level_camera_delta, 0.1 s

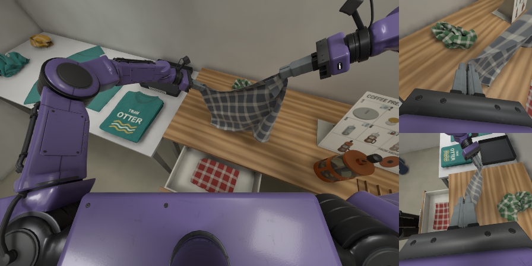R 253 263 343, -70 66 25, 33 0 94, 2. L 12 492 526, 83 54 14, 16 0 -99, 6. Base. Head 0 62. Camera 1522, 0 88 47, 100 0 0

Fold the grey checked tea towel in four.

R501508502500501499501 L530535501500492498499 B500500500
